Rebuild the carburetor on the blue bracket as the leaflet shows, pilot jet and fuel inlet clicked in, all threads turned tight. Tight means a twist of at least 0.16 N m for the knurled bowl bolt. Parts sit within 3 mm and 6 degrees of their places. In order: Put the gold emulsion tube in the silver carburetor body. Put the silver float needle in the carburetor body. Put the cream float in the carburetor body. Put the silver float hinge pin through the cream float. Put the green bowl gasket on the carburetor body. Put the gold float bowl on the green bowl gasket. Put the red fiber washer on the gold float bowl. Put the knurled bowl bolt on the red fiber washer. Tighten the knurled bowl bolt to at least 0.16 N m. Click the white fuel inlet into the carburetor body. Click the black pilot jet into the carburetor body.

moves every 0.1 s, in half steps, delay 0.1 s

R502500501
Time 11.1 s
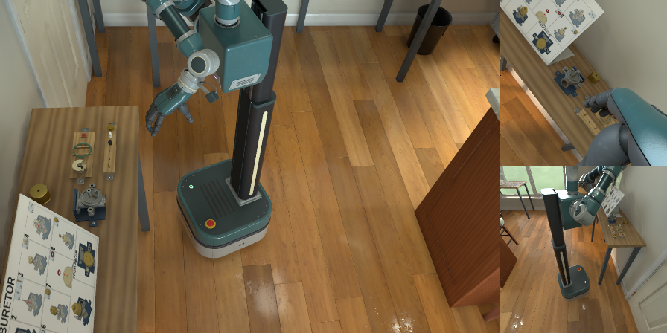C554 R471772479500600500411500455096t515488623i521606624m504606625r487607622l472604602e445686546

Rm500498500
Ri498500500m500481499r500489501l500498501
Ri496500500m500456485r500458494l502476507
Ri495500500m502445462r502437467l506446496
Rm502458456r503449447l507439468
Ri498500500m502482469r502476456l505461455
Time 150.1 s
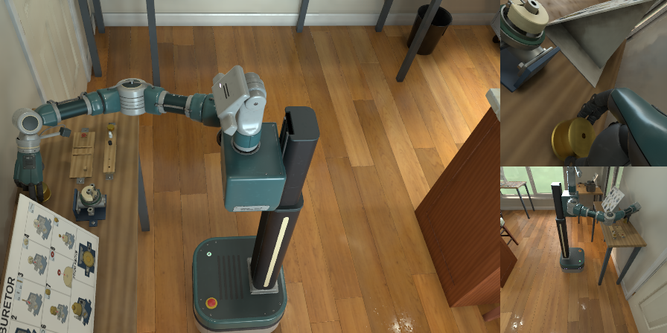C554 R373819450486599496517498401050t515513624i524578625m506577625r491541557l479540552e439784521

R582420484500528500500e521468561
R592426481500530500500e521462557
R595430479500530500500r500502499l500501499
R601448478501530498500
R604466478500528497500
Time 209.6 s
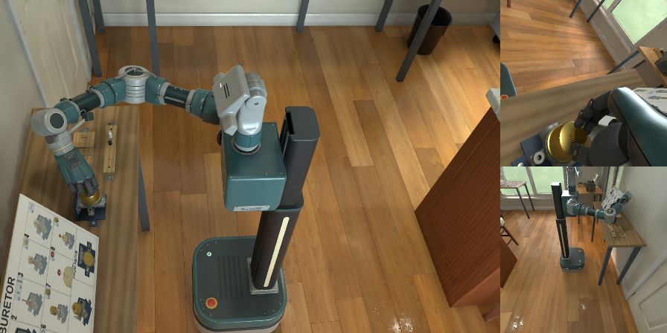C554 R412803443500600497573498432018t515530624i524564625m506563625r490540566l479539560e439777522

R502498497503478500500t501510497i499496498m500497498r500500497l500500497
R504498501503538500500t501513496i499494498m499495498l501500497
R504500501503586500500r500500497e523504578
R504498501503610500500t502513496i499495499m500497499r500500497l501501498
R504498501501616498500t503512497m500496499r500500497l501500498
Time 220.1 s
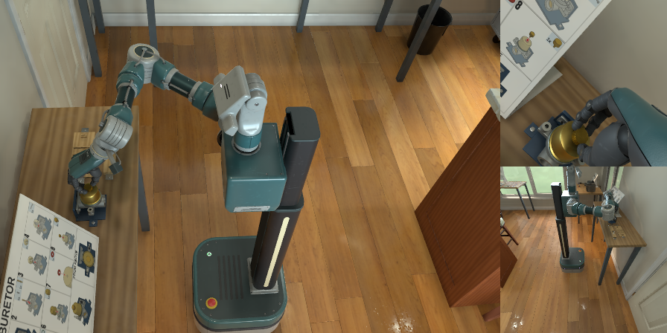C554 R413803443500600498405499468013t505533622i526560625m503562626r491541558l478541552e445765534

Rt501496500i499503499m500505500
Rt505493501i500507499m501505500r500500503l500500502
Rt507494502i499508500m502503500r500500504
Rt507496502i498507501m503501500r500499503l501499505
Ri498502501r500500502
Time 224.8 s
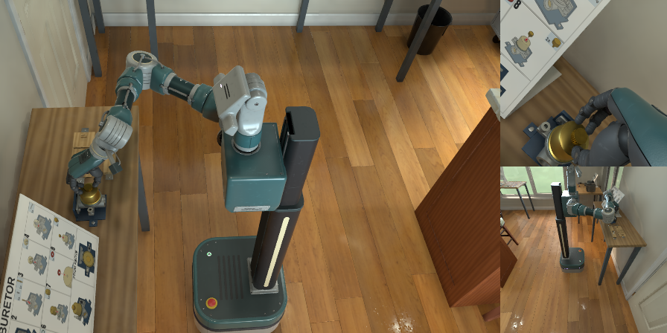C554 R413803443500600498405499468028t512526624i524571626m504568624r490539561l478540555e443771532

R503488500m501497500r500500502
R503478502t501500500m500496500r500500502l500500502
R506470516t501500500r500500502l500500502
R506468529
R505476531
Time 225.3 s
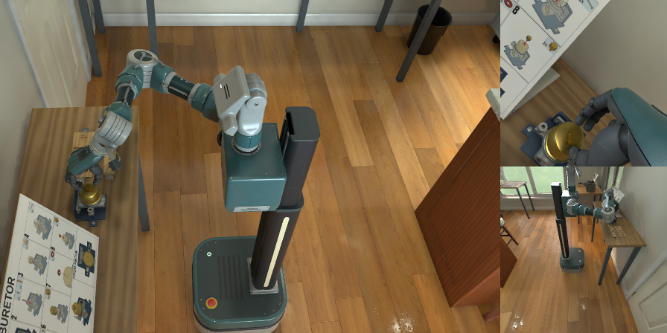C554 R413799444500600498405499468028t514526624i524569626m506569625r490540565l479539558e444770534

R502486521
hold
R503498500
hold
hold
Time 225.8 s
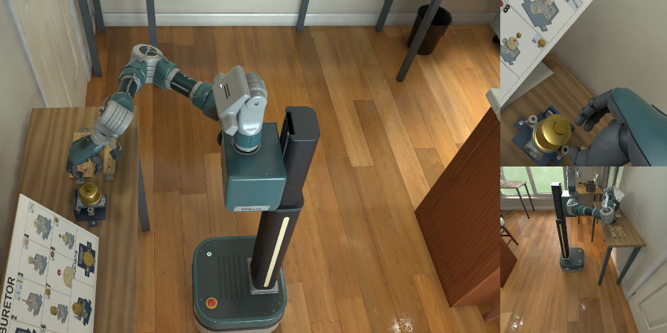C554 R413796449500600498405499468028t515525624i523569626m506568625r490540566l479539559e446769538

hold
Rt500494501i499507501m500494497
Rt500482502i497520502m499483484
Rt500471500i495528500m499475464
Rt500471498i493526497m500481460
Rt500478497i494518496m501495471
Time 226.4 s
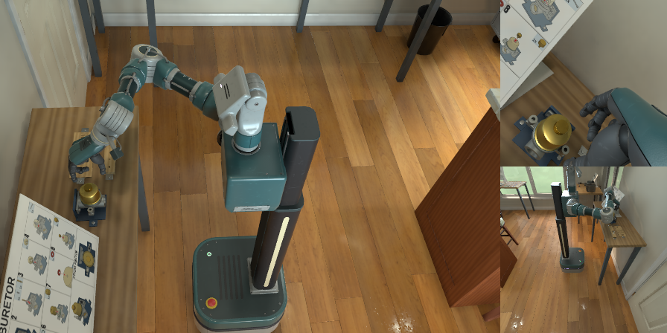C554 R413796449500600498405499468050t515504626i520592627m505546598r490540566l479539559e446769538

Rm501499487
Ri499504499m501500494
Rm500500495
R503500502t500503501i500496501
R502504514502500501500t500509502i500491502
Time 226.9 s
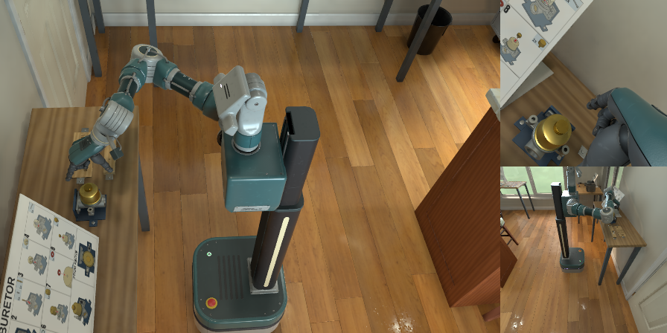C554 R413796449500600498405499468072t515488623i515606624m506543575r490540566l479539559e446769538

R503508534t501514501i500489501
R503514561506502502500t500513500i500487500
R503518586509502501500t500510500i500488500
R504522601509502501500t500510500i500487500
R506524609509502501500t500513500i500487500e576512583
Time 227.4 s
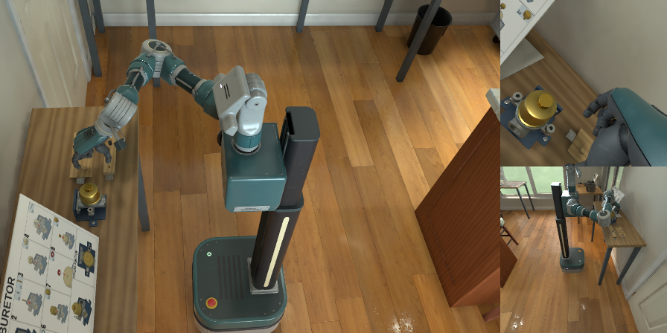C554 R413799464499600502405499469046t515505624i515587625m506544574r490540566l479539559e452771547

R506524612510502503500t500512500i500488500
R505524611510502503500t500510500i500488500
R505526611510502503500t500509500i500488500
R503526610510502503500t500509500i500490500
R505530604508502503500t500510500i500495500
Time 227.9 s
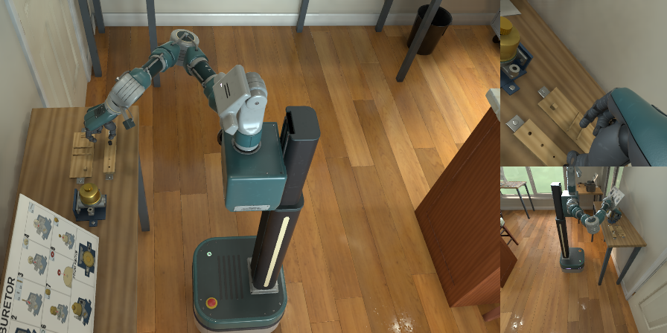C554 R414807496497599511404500471018t515522625i515566625m506544574r490540566l479539559e478775569

R504534591508502503500t500503499i500496499
R505540565506502502500t500500499i500499500
R503544537t500503500i500499500
R501540516t501510498i501491498m500500499r500500499l500501499
R501528506t502521494i503481493m500500497r500500497l500501498
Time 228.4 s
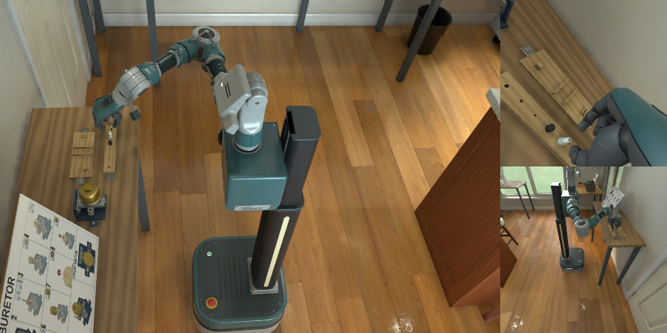C554 R415816511496599515404500472011t515528624i516564625m506544574r490540566l479539559e491777575

R501518498502500501500t500500501i500501500m500500501r499500500l500500501
R502510497t499494502r500500501
R502506497i498511504m500500502r500500502
R501504498
hold
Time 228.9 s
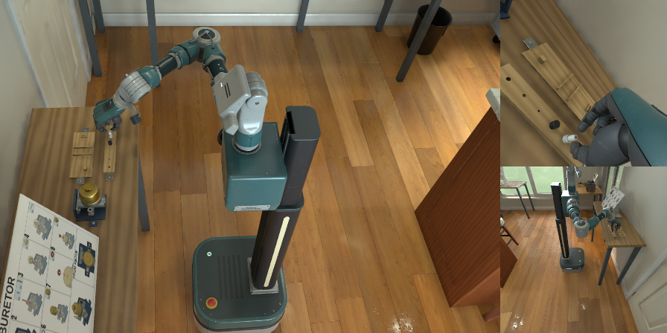C554 R415820511495599516404500472007t515531624i516563625m506544574r490540566l479539560e492778575

hold
hold
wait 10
R504506498
R503516495500502500500
R502522497
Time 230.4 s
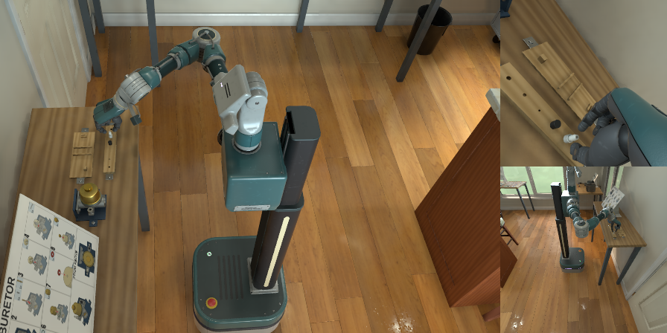C554 R415821511495599516404500472008t515530624i515563626m506544574r490540566l479539560e492778575

R501520498
R503512500
hold
hold
Rt500502500i500496499
Rt500505500i500494499
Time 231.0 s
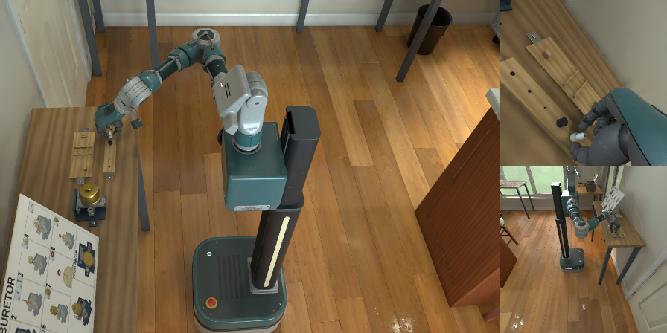C554 R415825511496599516404500472008t515530624i515563626m506544574r490540566l479539560e492779575

Ri500494500
Rt500504500i500496500
Rt500504500i500496500
Rt500504500i500501500
Rt500500499i500498500
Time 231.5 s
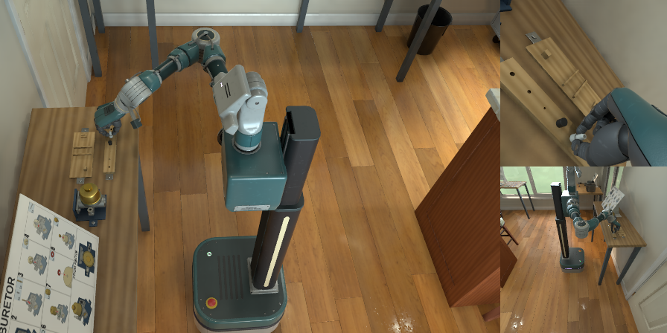C554 R415824511496599516404500472000t515536624i516557626m506544574r490540566l479539560e492779575

Rt500503499i501494498m500500499r500500499l500500499
Rt501507497i502489496m500500497r500500497l501500497
Rt501511497i502488495
Ri502489496m500500497r500500497l501501497
Rm500500497r500500497l501500497
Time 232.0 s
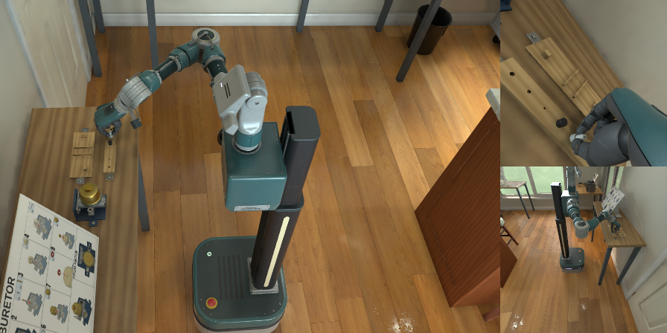C554 R415824511496599516404500472000t515537624i516555625m506544572r490540563l479539557e492779575

Rm500500497r500500497
Rt501506498i501493498m500500497r500500497l500500498
Rt501503499i501495499m500500497r500500497l500501498
R503496500m500500497r500501498
R503486500l500501499
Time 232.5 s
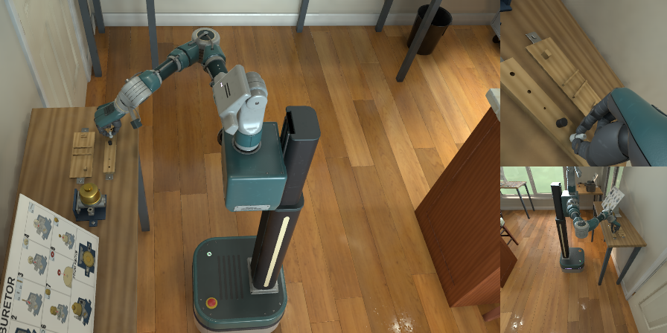C554 R415824511496599516404500472000t515536624i517556626m506544567r491540559l479540553e492779575

R502472497i500495498r499502500l500501500
R505452482
R511440464
R521450432e449488481
R528470405m500500501r500500501l500500501e428488471
